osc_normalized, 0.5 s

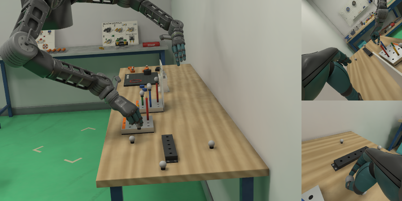R 369 -349 75, 38 28 -88, 58 -81 -1, 7, tips 14 30 124, 16 60 125, 7 44 67, -10 41 59. L 582 61 243, 7 -35 -93, 7 94 -34, 96, tips 15 12 123, 21 -106 124, 4 -106 125, -13 -107 122. Camera 398 -1870 585, 2 96 -27, 100 -3 -6

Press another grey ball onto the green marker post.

[-0.241, 0.514, 0.295, -0.002, 0.001, -0.066, 1.00, 0.000, 0.000, 0.000, 0.000, 0.000, 0.000, 0.001, 0.001, -0.022, 0.000, 0.010, -0.016, 0.000, 0.000, 0.000, 0.000, 0.000, 0.000, -1.00, 0.000, 0.000, 0.000, 0.000, 0.000, 0.000, 0.000, 0.000, 0.000, 0.000, 0.000, 0.000]
